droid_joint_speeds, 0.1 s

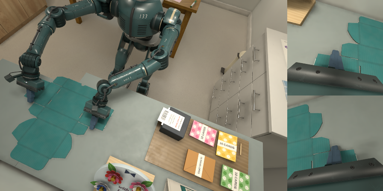R joints 94 30 -100 50 82 -50 25, 747 -289 16, 63 0 -78, 0 -100 0, 0. L joints 95 7 -106 49 66 -50 58, 747 63 16, 73 0 -68, 0 -100 1, 0. Torso joints 261. Base. Camera 873 302 741, -47 -9 -88, -37 93 10

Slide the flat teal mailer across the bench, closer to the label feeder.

[0.08, -0.05, 0.03, 0.05, 0.13, -0.47, 0.02, 1.00, 0.08, 0.14, 0.15, 0.13, 0.41, -0.45, -0.38, 1.00, 0.000, 0.000, 0.000, 0.00]
